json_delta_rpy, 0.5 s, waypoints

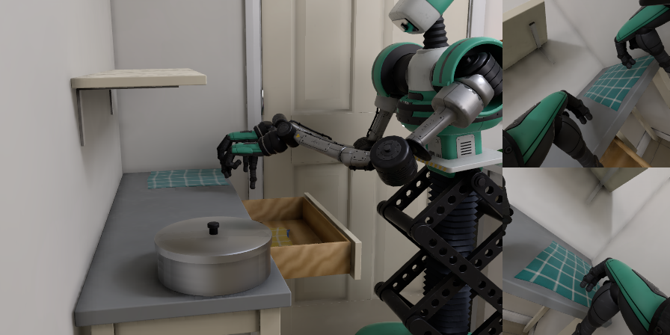R 609 -314 869, 45 -8 -89, 88 -14 46, 67, tips 6 -23 118, 21 60 126, 4 60 125, -10 42 60, -22 41 54. L 613 -121 867, 39 -20 -90, -79 43 -44, 67, tips 10 22 118, 21 -60 125, 4 -60 126, -10 -40 66, -21 -39 60. Base. Camera 801 1386 1211, -16 -97 -21, -99 16 -2

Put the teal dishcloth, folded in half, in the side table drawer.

{"right": {"position": {"x": 25.7, "y": -64.8, "z": -3.4}, "rotation": {"roll": 0.1, "pitch": 0.2, "yaw": -2.4}, "thumb": {"thumb_x": 0.1, "thumb_y": -0.4, "thumb_z": 0.3}, "index": {"index_x": 0.0, "index_y": 0.2, "index_z": 0.2}, "middle": {"middle_x": -0.2, "middle_y": -0.5, "middle_z": 0.1}, "ring": {"ring_x": -0.1, "ring_y": -0.1, "ring_z": -0.7}, "little": {"little_x": 0.2, "little_y": 0.0, "little_z": 0.1}}, "left": {"position": {"x": 22.3, "y": -65.5, "z": -3.2}, "rotation": {"roll": 1.2, "pitch": 1.7, "yaw": 1.5}, "thumb": {"thumb_x": -0.1, "thumb_y": 0.9, "thumb_z": -0.5}, "index": {"index_x": -0.4, "index_y": 0.5, "index_z": 0.2}, "middle": {"middle_x": 0.2, "middle_y": 0.1, "middle_z": 0.0}, "ring": {"ring_x": 0.0, "ring_y": -0.1, "ring_z": -0.1}, "little": {"little_x": -0.2, "little_y": 0.4, "little_z": 0.5}}}
